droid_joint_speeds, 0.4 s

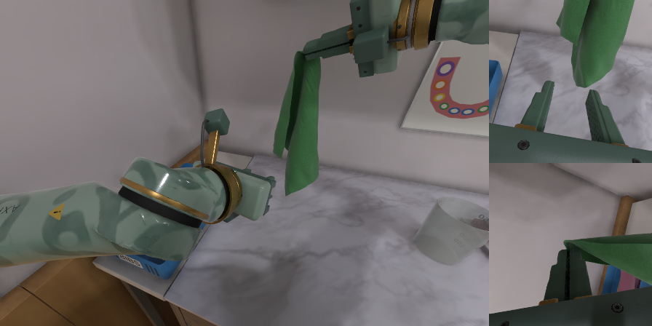R joints 151 82 -86 124 -111 67 -111, 519 -309 425, 91 34 -23, 2 -60 -80, 2. L joints 109 7 -79 119 63 -77 88, 464 -175 219, 52 -74 -44, -82 -57 0, 39. Torso joints 171. Base. Head -25 32. Camera 228 -38 423, 77 -36 -53, -42 -91 0

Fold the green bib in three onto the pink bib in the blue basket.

[0.00, 0.00, 0.00, 0.00, 0.00, 0.00, 0.00, 0.97, 0.00, 0.00, 0.00, 0.00, 0.00, 0.00, 0.00, 0.65, 0.000, 0.000, 0.000, 0.000, 0.00, 0.00]
